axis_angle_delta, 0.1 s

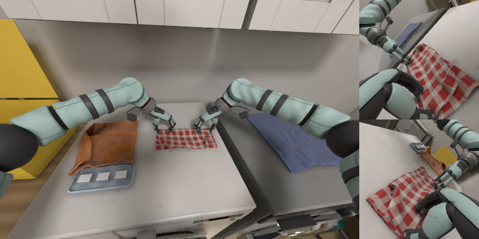R 601 -189 110, 0 0 -100, 1 100 0, 38, tips 13 14 104, 18 65 105, 4 64 105. L 616 -11 112, 0 0 -100, 0 100 0, 38, tips 13 -14 105, 18 -65 105, 3 -64 105. Base. Head -8 22. Camera 246 -14 473, 76 -13 -63, -13 -99 4

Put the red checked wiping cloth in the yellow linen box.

right position: -0.1 0.1 -0.3; gripper: 3.7; thumb: 0.0 0.0 0.0; index: 0.0 -0.1 0.0; middle: 0.0 0.1 0.0
left position: 0.1 0.0 -0.3; gripper: 3.8; thumb: 0.0 0.0 0.0; index: 0.0 0.0 0.0; middle: 0.0 0.0 0.0
base: 0.0 0.0 0.0
